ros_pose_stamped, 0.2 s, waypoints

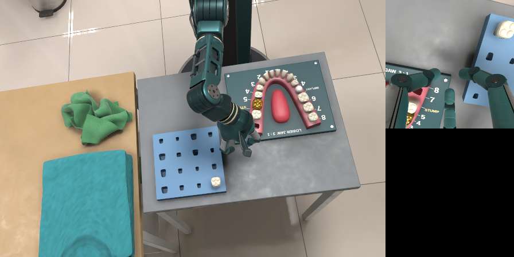R 507 56 78, 10 4 -99, -19 -98 -6, 35, tips 0 -26 153, 23 13 153, -22 13 152. Base. Camera 868 64 1110, -36 -13 -92, -3 99 -12
pose: {position: {x: 0.5074, y: 0.0559, z: 0.0775}, orientation: {x: -0.994, y: 0.098, z: -0.047, w: 0.023}}
gripper: {position: 0.0355}
thumb: {thumb_x: 0.0000, thumb_y: -0.0262, thumb_z: 0.1525}
index: {index_x: 0.0226, index_y: 0.0130, index_z: 0.1526}
middle: {middle_x: -0.0224, middle_y: 0.0129, middle_z: 0.1524}
base: {forward: 0.0000, left: 0.0000, turn_left: 0.000}

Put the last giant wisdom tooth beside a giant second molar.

pose: {position: {x: 0.5533, y: 0.0280, z: 0.0784}, orientation: {x: -0.968, y: 0.249, z: -0.029, w: 0.009}}
gripper: {position: 0.0354}
thumb: {thumb_x: 0.0000, thumb_y: -0.0266, thumb_z: 0.1525}
index: {index_x: 0.0225, index_y: 0.0134, index_z: 0.1526}
middle: {middle_x: -0.0221, middle_y: 0.0129, middle_z: 0.1524}
base: {forward: 0.0000, left: -0.0001, turn_left: 0.000}
